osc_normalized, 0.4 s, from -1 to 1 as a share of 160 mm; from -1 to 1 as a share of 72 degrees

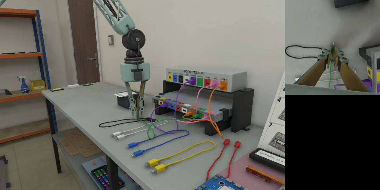R 758 -179 27, 0 0 -100, 94 -33 0, 9. Camera 268 -917 343, 56 79 -25, 81 -59 -4

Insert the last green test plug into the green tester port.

[-0.032, 0.009, 0.026, 0.000, 0.000, 0.000, 0.95]
